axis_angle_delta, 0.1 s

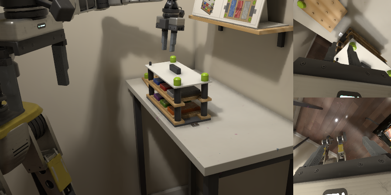R 348 -205 295, 0 0 -100, 0 -100 0, 110. L 316 576 189, -8 -10 -99, 90 -44 -3, 32. Base. Camera 701 -591 465, -36 86 -37, 93 37 -5

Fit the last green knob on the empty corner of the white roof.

right position: 0.0 0.0 0.0
left position: -2.6 2.2 -1.3; rotation: 0.46 -0.02 0.89 8.9; gripper: 3.4
base: 0.0 0.0 0.0
